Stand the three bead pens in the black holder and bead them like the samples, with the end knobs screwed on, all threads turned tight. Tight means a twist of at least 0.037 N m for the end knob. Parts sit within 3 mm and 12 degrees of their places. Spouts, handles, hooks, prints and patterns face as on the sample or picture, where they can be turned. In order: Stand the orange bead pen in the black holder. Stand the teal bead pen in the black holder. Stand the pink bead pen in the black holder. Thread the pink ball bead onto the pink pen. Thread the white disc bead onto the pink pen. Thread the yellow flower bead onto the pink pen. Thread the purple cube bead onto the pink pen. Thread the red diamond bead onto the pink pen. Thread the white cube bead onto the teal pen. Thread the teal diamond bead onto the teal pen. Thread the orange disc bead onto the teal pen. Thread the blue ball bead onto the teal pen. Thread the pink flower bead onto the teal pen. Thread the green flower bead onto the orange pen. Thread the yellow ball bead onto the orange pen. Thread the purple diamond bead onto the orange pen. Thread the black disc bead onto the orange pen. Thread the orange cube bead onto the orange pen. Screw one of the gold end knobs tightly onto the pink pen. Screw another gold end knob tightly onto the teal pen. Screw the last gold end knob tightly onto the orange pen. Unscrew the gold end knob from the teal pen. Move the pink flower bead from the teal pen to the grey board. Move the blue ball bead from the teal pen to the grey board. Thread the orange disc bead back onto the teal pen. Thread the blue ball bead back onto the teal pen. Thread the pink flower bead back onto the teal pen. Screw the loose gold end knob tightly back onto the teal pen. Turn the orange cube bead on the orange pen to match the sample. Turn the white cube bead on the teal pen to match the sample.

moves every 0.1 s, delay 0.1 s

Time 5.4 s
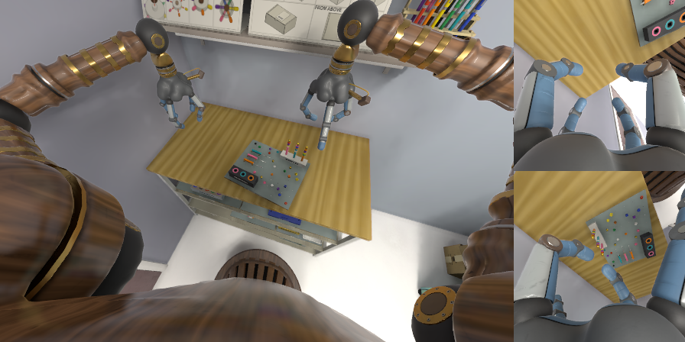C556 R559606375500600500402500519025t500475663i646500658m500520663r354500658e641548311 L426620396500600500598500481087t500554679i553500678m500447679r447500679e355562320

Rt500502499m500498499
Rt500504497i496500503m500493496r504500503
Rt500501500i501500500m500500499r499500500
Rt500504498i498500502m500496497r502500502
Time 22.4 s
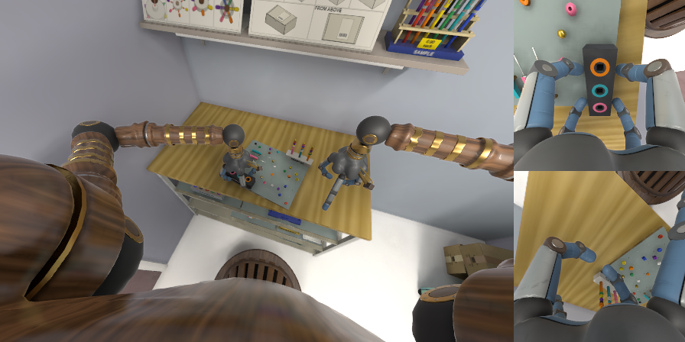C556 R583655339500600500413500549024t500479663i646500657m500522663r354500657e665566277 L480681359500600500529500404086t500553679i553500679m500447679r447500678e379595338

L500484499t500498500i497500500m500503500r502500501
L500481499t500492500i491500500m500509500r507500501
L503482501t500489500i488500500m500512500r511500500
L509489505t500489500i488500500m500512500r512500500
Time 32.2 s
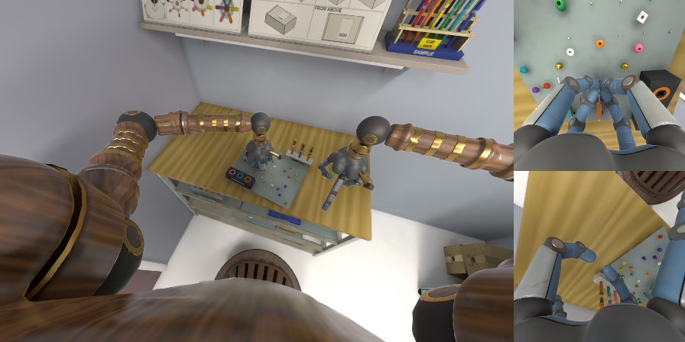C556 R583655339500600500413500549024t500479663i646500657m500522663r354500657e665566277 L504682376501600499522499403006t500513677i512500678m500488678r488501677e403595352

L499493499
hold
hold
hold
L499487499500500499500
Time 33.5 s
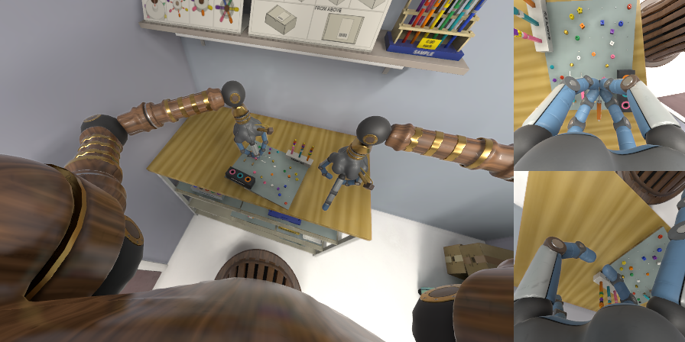C556 R583655339500600500413500549024t500479663i646500657m500522663r354500657e665566277 L500650370536591481519473406006t500513677i512500678m500488678r488500677e379599337

L489500488487499478500i493502496m498507496r507497496
L489502488487500478500
L489502488487500479500
L490502487487499479500e500541463
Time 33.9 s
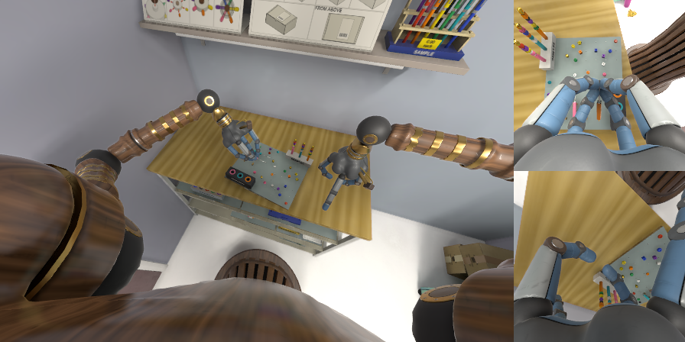C556 R583655339500600500413500549024t500479663i646500657m500522663r354500657e665566277 L496649364564569466507450413006t500513677i512500678m500488677r488500677e373619318

L490502487487499479500e505540465
L490503488487500479500e510539467
L490503487487500479500e514536469
L491503487487500479500e517533472
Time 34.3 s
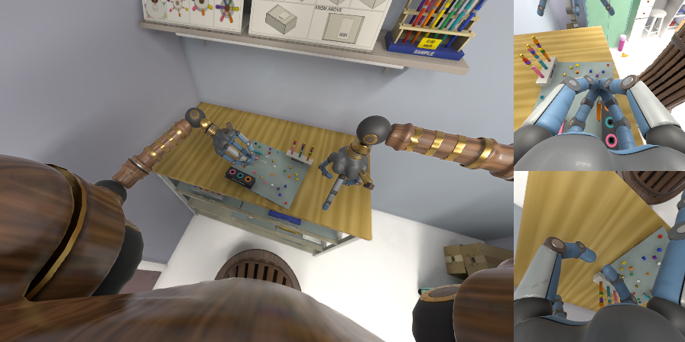C556 R583655339500600500413500549024t500479663i646500657m500522663r354500657e665566277 L492649359582536457489435425005t500513677i512500678m500488677r488500677e377637302

L492503488488500481500
L494502490491501485500t500495497i494502496m497507496
L495501493494501490500
L498500496496501495500
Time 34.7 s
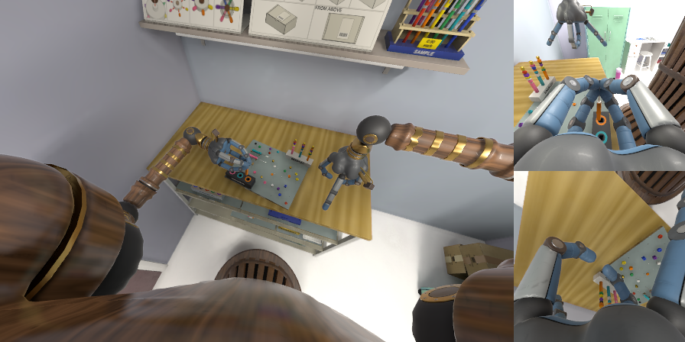C556 R583655339500600500413500549024t500479663i646500657m500522663r354500657e665566278 L489649354588506453471429436005t500513677i512500677m500488677r488500677e383647292

hold
hold
hold
L499501498500497500500
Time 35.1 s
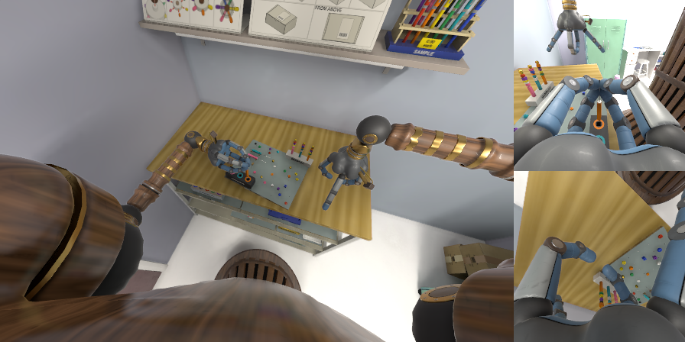C556 R583655339500600500413500549024t500479663i646500657m500522663r354500657e665566278 L489648354588503453468429437005t500513677i512500677m500488677r488500677e384648292

L499501498500494500500
L500501498501493500500
L500501498501493500500
L500501498500493500500
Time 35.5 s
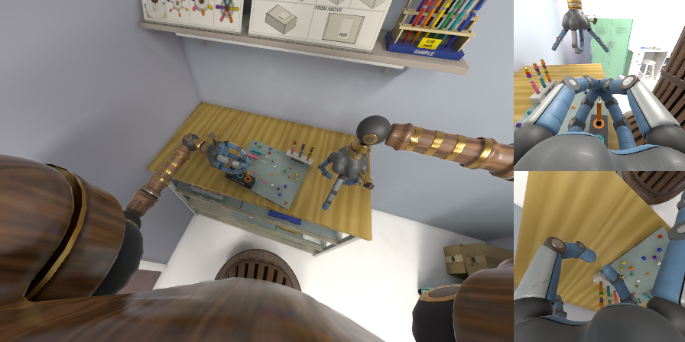C556 R583655339500600500413500549024t500479663i646500657m500522663r354500657e665566278 L489649354592503460474429434005t500513677i512500677m500488677r488500677e384651284

L500501498500494500500
L499501498500494499500
L500502497500494499500
L500504498500496500500
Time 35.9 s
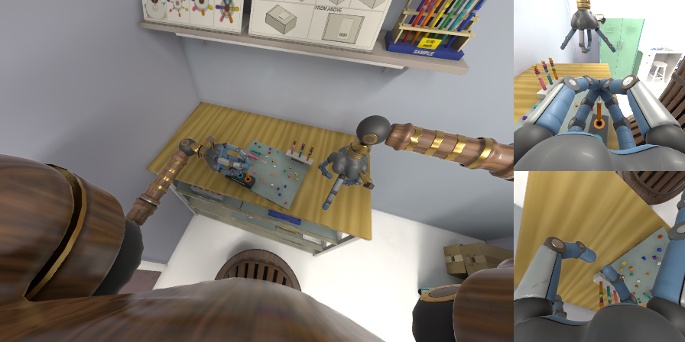C556 R583655339500600500413500549024t500479663i646500657m500522663r354500657e665566278 L489650354595502470480429432005t500513677i512500677m500488677r488500677e385654276

L500507499i494503497r507497496
L499510500e500499502
L499510499
L499510499
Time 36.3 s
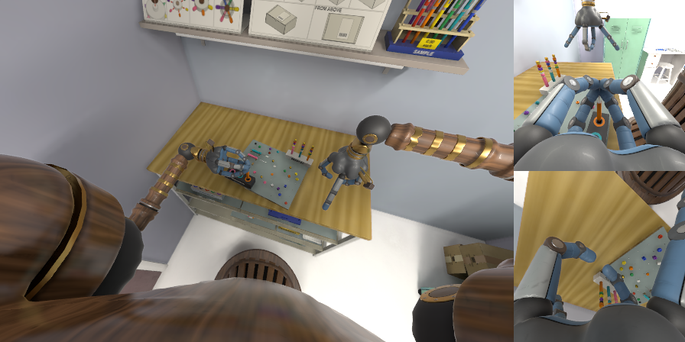C556 R583655340500600500413500549024t500479663i646500657m500522663r354500657e665566278 L489654354596502472482429432005t500513677i512500677m500488677r488500677e386655275

L500510498
L500511498
L500512499
L500509499
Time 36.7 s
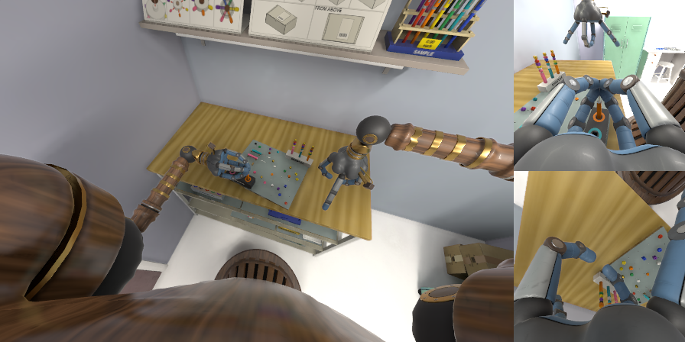C556 R583655340500600500413500549024t500479663i646500657m500522663r354500657e665566278 L489659354596502472481429432005t500513677i512500677m500488677r488500677e387656275

L500505499t500496498i496502498m498505497r505497497
Lt500499499i498501499m499502499r502499499
L499500499t500501500i501500500m500499500r499500500
Lt500502500i501500500m500499500r499500500
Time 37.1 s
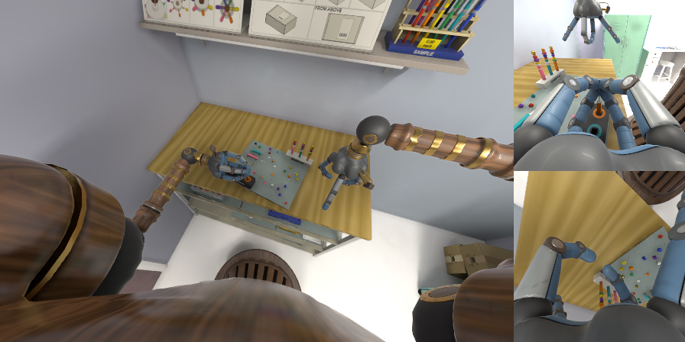C556 R583655340500600500413500549024t500479663i646500657m500522663r354500657e665566278 L489661354596502472481429432007t500514677i513500678m500487678r487500678e388656275

Lt500502500i502500500m500498500r498500500
Lt500502500i503501500m500498500r498500500
Lt500502500m499498500r497500500
hold
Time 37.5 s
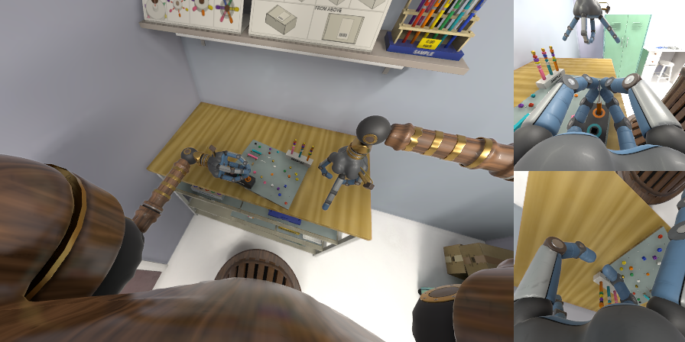C556 R583655340500600500413500549024t500479663i646500657m500522663r354500657e665566278 L489661354596502472482429432011t500516677i516501678m500485678r485501678e388656275

Li502500500m500497500r497500500
Lt500502501i502499501m500497501r497500501
L500500499i503499501m500497501
Lt500502501m500498501
Lt500502501
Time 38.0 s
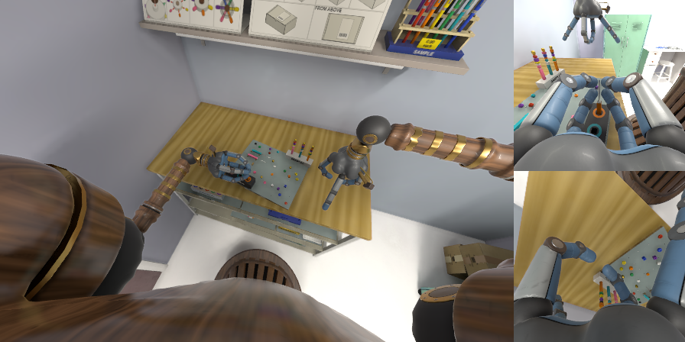C556 R583655340500600500413500549024t500479663i646500657m500522663r354500657e665566278 L489661354596502472482429432017t500518678i519500679m500482678r481501678e388656275

L499497500m500499500
L494485501501500502500m500499500r499499500
L490473504502500504500
L492468508505500508500e477480518
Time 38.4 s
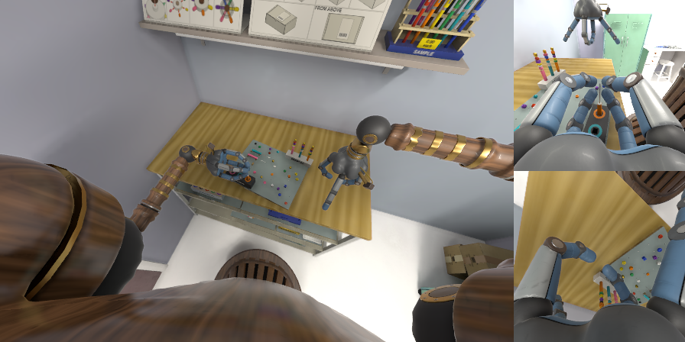C556 R583655340500600500413500549024t500479663i646500657m500522663r354500657e665566278 L487655355596506472484429431019t500520679i519500679m500481679r481500678e384653276

L498470511507500513500
L507481515508501518500
L515492519510501522500
L519496521511501524500
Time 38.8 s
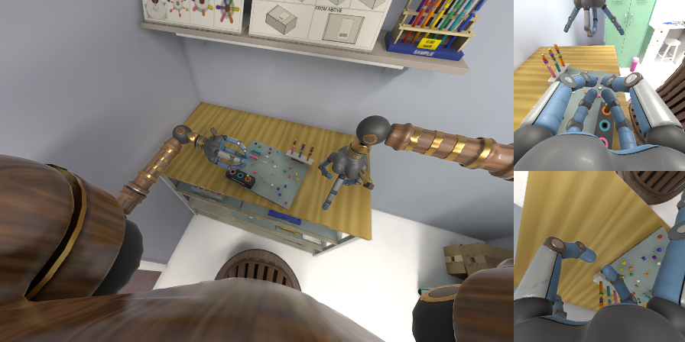C556 R583655340500600500413500549024t500479663i646500657m500522663r354500657e665566278 L489648362590535473501437423019t500520679i519500679m500481679r480500678e374639293

L520497521511501524500
L520497521512501524500e497449560
L521497522512501524500e505445562
L521497522511502525500
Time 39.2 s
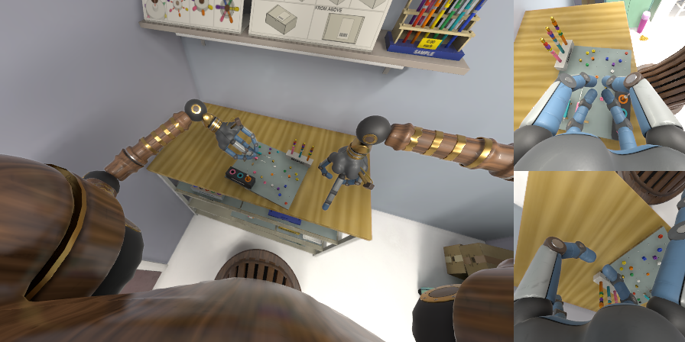C556 R583655339500600500413500549024t500479663i646500657m500522663r354500657e665566278 L498648373569569479519454413019t500520679i519500679m500481679r480500678e372617319

L521497522511502525500
L522497523511503525500
L522500523510503525500
L522510522509503525500e555454549
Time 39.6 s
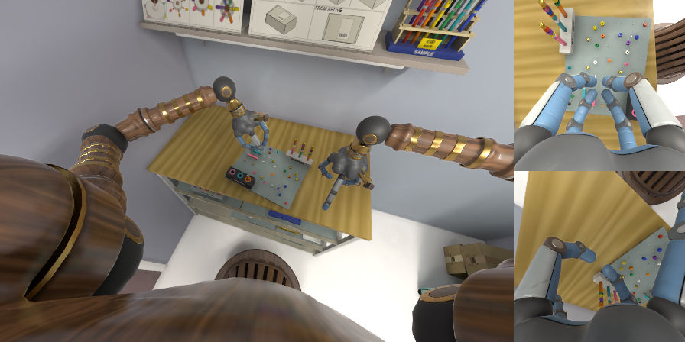C556 R583655339500600500413500549024t500479663i646500657m500522663r354500657e665566277 L506649383536593489528478407019t500520679i519500679m500481679r480500678e387593345

L521523521509503523500e559465540
L518538519508503520500e557485528
L513549514506502516500e551502518
L507545508504501510500e535510509
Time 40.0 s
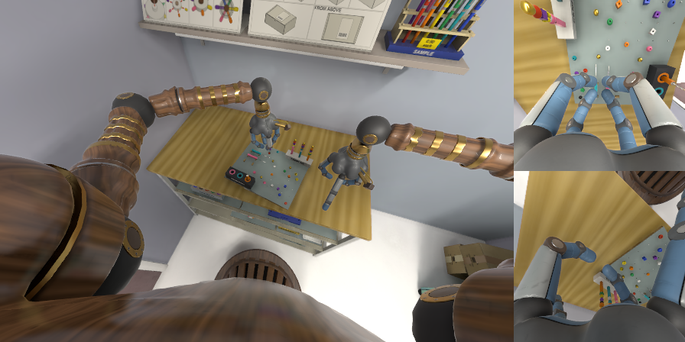C556 R583655339500600500413500549024t500479663i646500657m500522663r354500657e664566277 L513664392506600498528496404019t500520679i519500679m500481679r480500678e411584358

L501534504503501505500
L498518501502500502500
L498506498
hold
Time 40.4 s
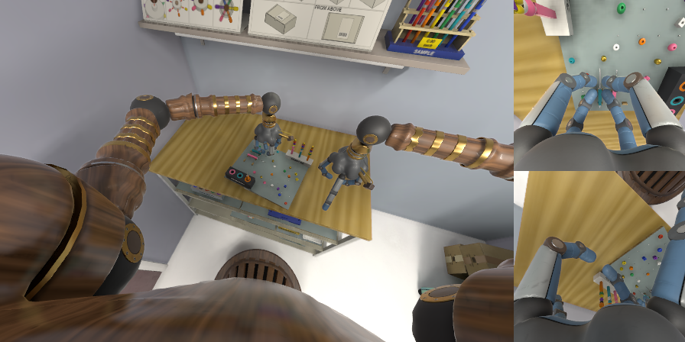C556 R583655339500600500413500549024t500479663i646500657m500522663r354500657e665566277 L514673394501600500527500404019t500520679i519500679m500481679r480500678e416587359

hold
L498511499
L498521498499500500500
L498522498
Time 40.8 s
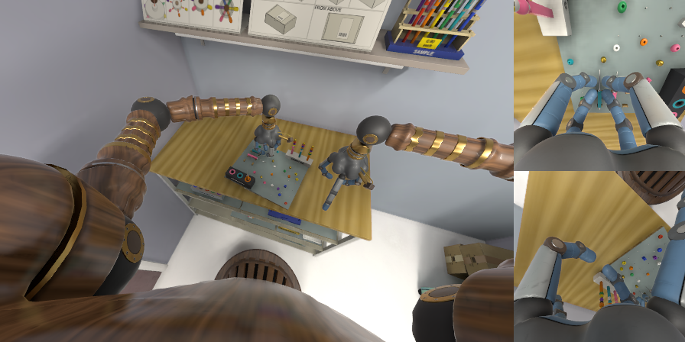C556 R583655339500600500413500549024t500479663i646500657m500522663r354500657e665566277 L514678394501600499528499404019t500520679i519500679m500481679r480500678e416590358

L499517499e505508499
L499512499e505504500
L499507499
L499503499
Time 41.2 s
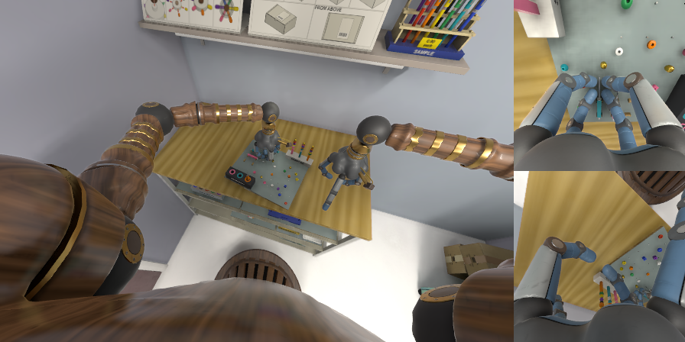C556 R583655339500600500413500549024t500479663i646500657m500522663r354500657e665566277 L514685393501600499527499404019t500520679i519500679m500481679r480500678e417593358

hold
hold
Lt500495500i495500500m500505500r504500500
hold
Lt500495500i495500500r504500500
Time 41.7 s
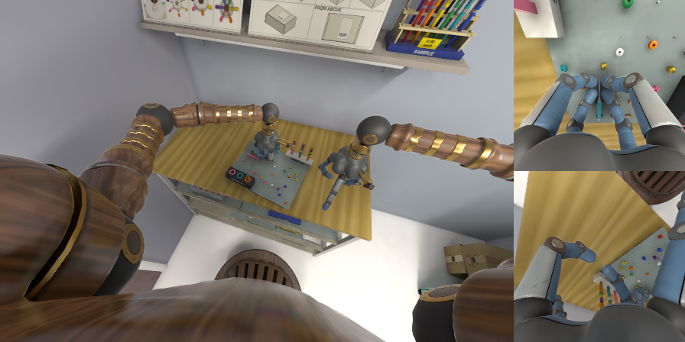C556 R583655339500600500413500549024t500479663i646500657m500522663r354500657e665566277 L514685394501600499527499404013t500516679i517500679m500483679r483500679e417593358

Lt500495500i495500500m500505500r505500500
Lt500498500i498500500m500502500r502500500
Lt500497498i495500497m500505497r504500497
Lt500496497i492501495m500507495r506500496
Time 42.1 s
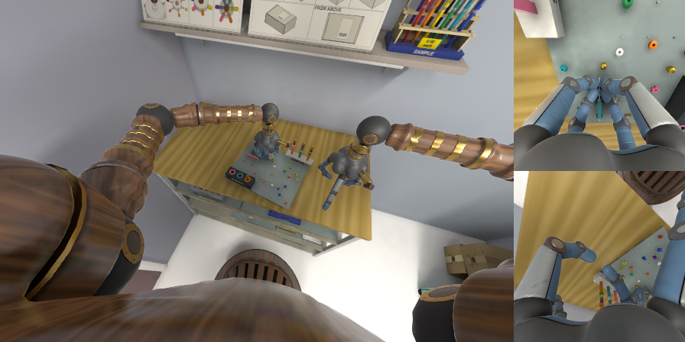C556 R583655339500600500413500549024t500479663i646500657m500522663r354500657e665566277 L514685394501600499527499404008t500514679i514500679m500486679r486500679e417593358

hold
Lt500495498m500507497r506500498
Lm500506498
Lr505499498
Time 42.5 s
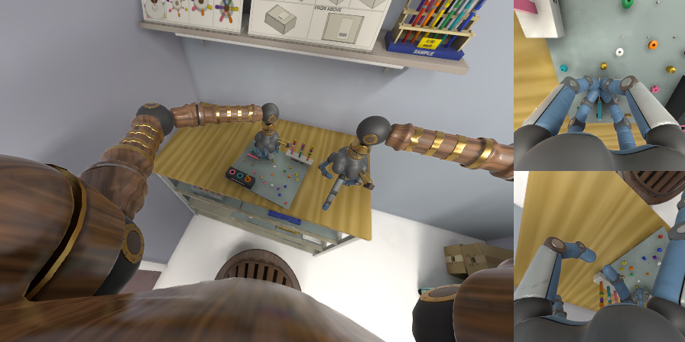C556 R583655339500600500413500549024t500479663i646500657m500522663r354500657e665566277 L514685394501600499527499404005t500513678i513500678m500488678r487500678e417593358

Li493501497m499506497
hold
L499498499t500494496i491501495m499508495r507499496
L499497499i490501495m499509495r508499496
L499494499
L499491499
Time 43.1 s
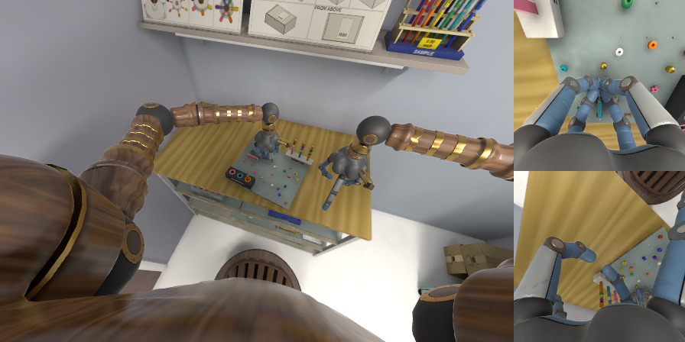C556 R583655339500600500413500549024t500479663i646500657m500522663r354500657e665566277 L514684393501600499527499404005t500512678i512500678m500488678r488500678e417593358

L498484499500500499500
L497475498499500498500
L494463496497500495500e484487499
L489452492495500491500e472487495
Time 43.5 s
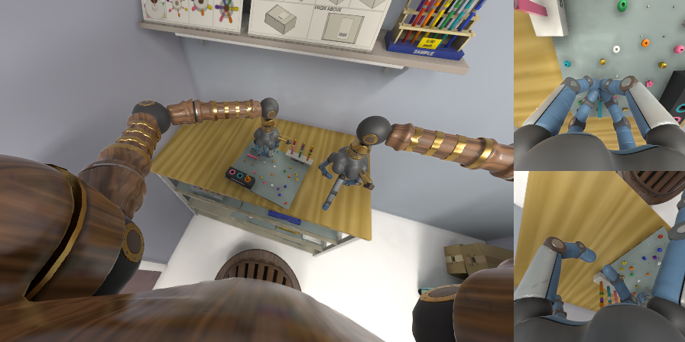C556 R583655339500600500413500549024t500479663i646500657m500522663r354500657e665566277 L513675393503600498527497404005t500512678i512499678m500488678r488500678e412589358

L484449488492500486500e461494488
L480453485490500483500
L478465484489500480500i491502495r507498496
L477479483487500479500
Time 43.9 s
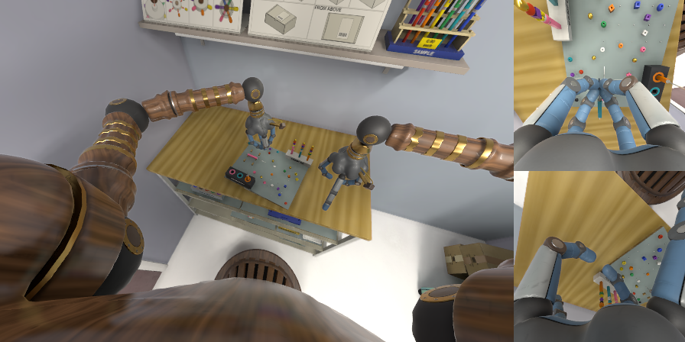C556 R583655339500600500413500549024t500479663i646500657m500522663r354500657e665566277 L507654387525596487525481405005t500512678i512499678m500488678r488500678e393590349

L477491482486500478500
L478498481487500477500e470544460
L478502481487500477500e476545458
L477503481487500478500
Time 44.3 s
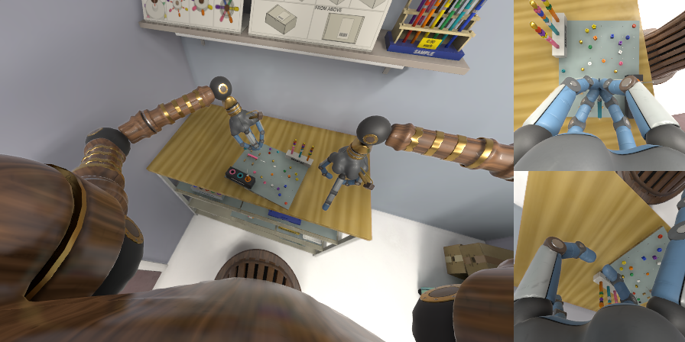C556 R583655339500600500413500549024t500479663i646500657m500522663r354500657e665566277 L499650379555578471514457411005t500512678i512500678m500488678r488500678e378609331

L478502481487500478500
L479502481487500477500t500494497i490503494r507497496
L479503481487500478500
L479503480487501478500e506536465
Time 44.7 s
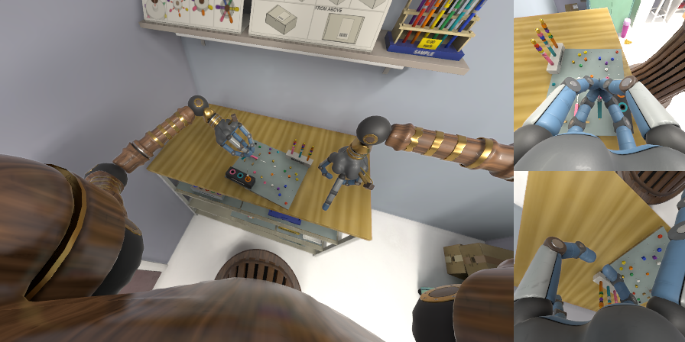C556 R583655339500600500413500549024t500479663i646500657m500522663r354500657e665566277 L490650370578548459496439421005t500512678i512500678m500488678r488500678e376629311

L480503480487501478500e509532469
L481503481488501479500
L483503483489501482500
L488502487492501487500
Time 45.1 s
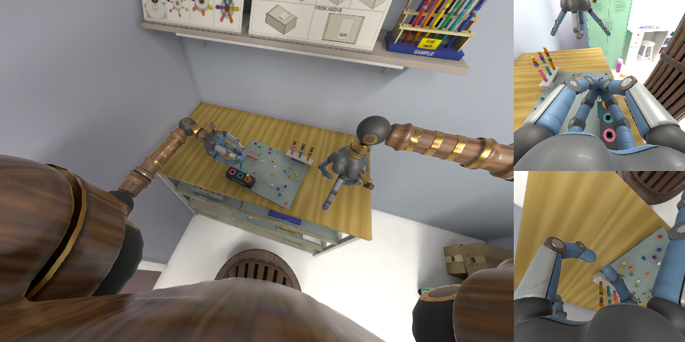C556 R583655339500600500413500549024t500479663i646500657m500522663r354500657e665566277 L481649362588512454474430433005t500512678i512500678m500488678r488500678e381643297

L493502491495501492500
hold
hold
hold
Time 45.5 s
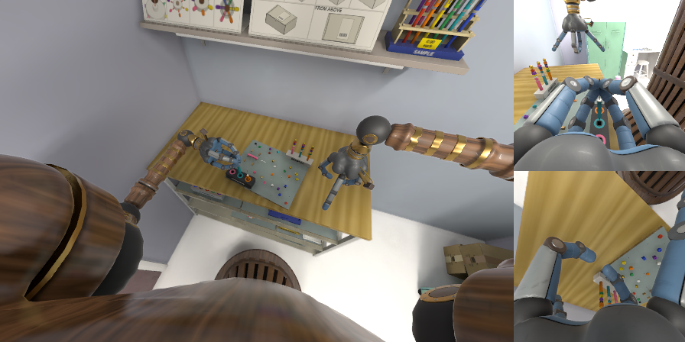C556 R583655339500600500413500549024t500479663i646500657m500522663r354500657e665566278 L479650360588500453467429438005t500512678i512500678m500488678r488500678e383646294

hold
L500501499501500501500
L501503498501500502500
L501506498
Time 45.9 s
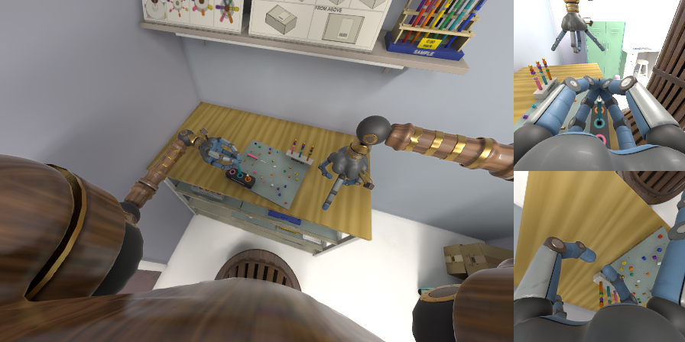C556 R583655339500600500413500549024t500479663i646500657m500522663r354500657e665566278 L479650360588501453467429437005t500512678i512500678m500488678r488500678e382646294

L500508499
L500509499
L500510499
L499510499
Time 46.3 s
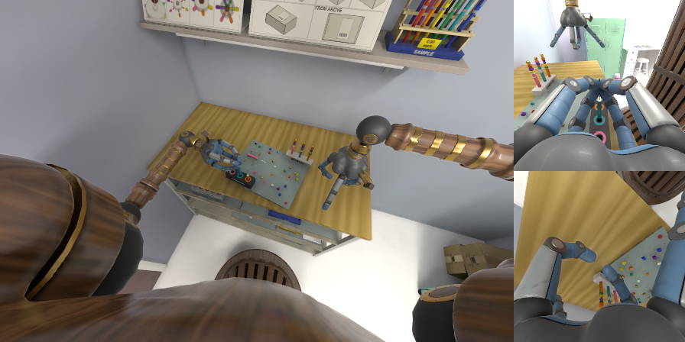C556 R583655339500600500413500549024t500479663i646500657m500522663r354500657e665566278 L479654359588502453468429437005t500512678i512500678m500488678r488500678e384647294

L499510499501500501500
L500511499i491504495m499509495
L500511499500500500500e502499504
L500509499
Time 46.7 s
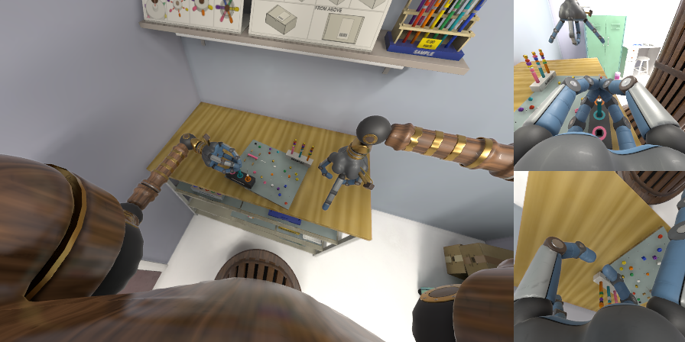C556 R583655339500600500413500549024t500479663i646500657m500522663r354500657e665566278 L479660360588502453468429437005t500512678i512500678m500488678r488500678e385647294

L500505499t500496498i493503496m499507496r505498497
L500502498t500498499i498501499m500502499r502499499
Lt500501500i501500500m500499500r499500500
Lt500501500i501500500m500499500r499500500
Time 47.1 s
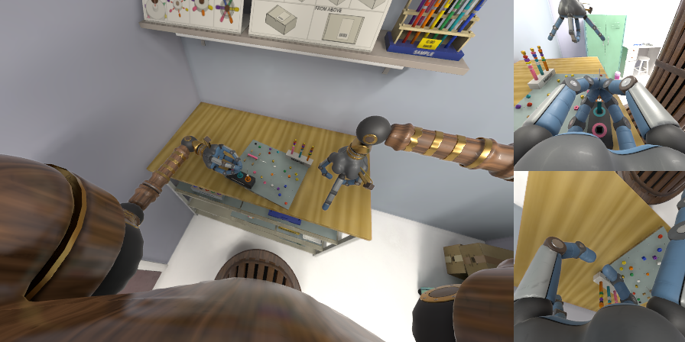C556 R583655339500600500413500549024t500479663i646500657m500522663r354500657e665566278 L479662359588502453468429437006t500513678i513500679m501487678r487500678e385647294

Lt500502500i501500500m500498500r498500500
Lt500502500i502500500m500498500r497500500
Lt500505500i505500500m499495500r495500500
Lt500505500i506501500
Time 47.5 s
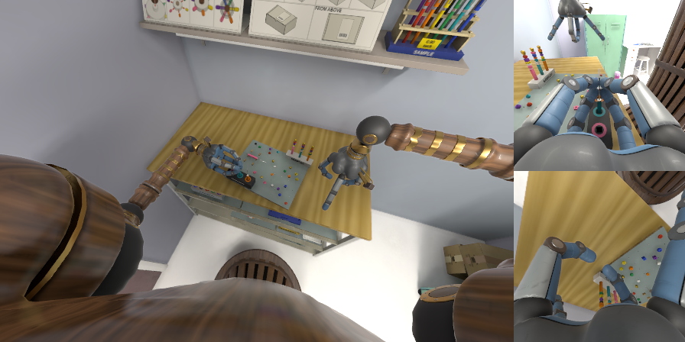C556 R583655339500600500413500549024t500479663i646500657m500522663r354500657e665566278 L479662359588502453468429437012t500516679i515499679m501485678r484500678e385647294

Li504501500
Lm500498500r498500501
Li501500500
hold
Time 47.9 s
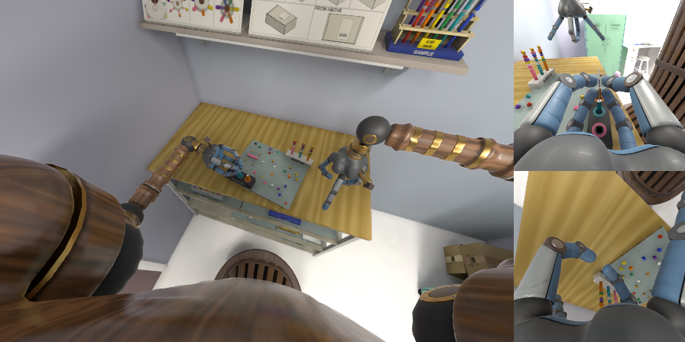C556 R583655339500600500413500549024t500479663i646500657m500522663r354500657e665566278 L479662359588502453468429437019t500520679i519500679m500481678r481500679e385647294

hold
hold
L495486503501500502500
L491472506502500504500
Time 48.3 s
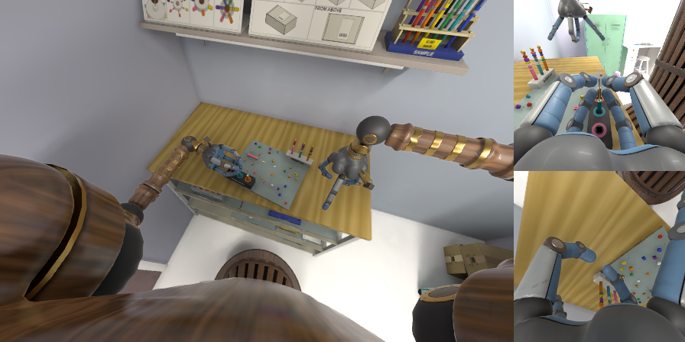C556 R583655339500600500413500549024t500479663i646500657m500522663r354500657e665566278 L478660360588504453469429437019t500520679i520500679m500481678r480500679e384646294

L493467508505500508500
L499469510507500512500e479472520
L508479511510500517500
L516490512512500520500
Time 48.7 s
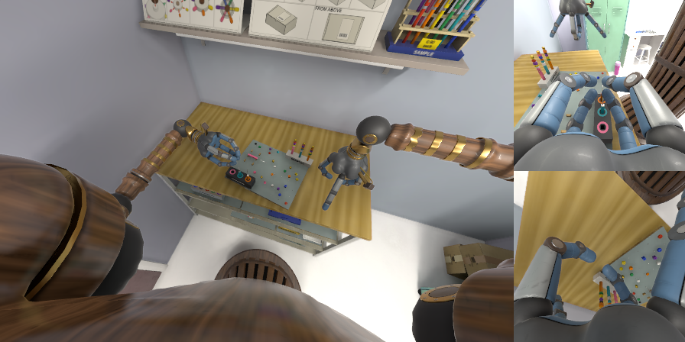C556 R583655339500600500413500549024t500479663i646500657m500522663r354500657e665566278 L478648365585525454482432429019t500520679i520500679m500481678r480500679e375635302

L521496513513500522500
L522497513513500523500
L522496512513499523500e497457540
L522497512514499523500
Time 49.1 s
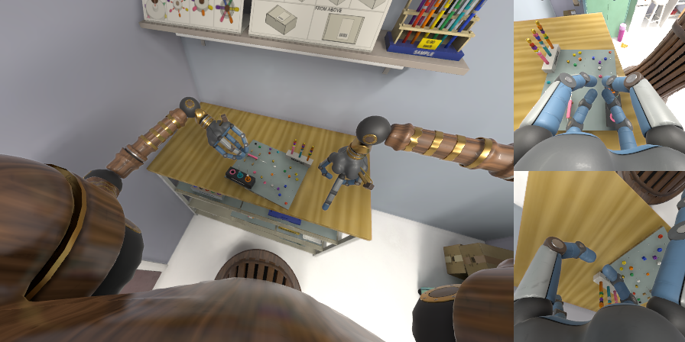C556 R583655339500600500413500549024t500479663i646500657m500522663r354500657e665566277 L487648371569561462504444417019t500520679i520500679m500481678r480500679e372618318

L522497513514500523500
L523497513513500523500
L524498513513499524500
L524500513514500524500e535451546
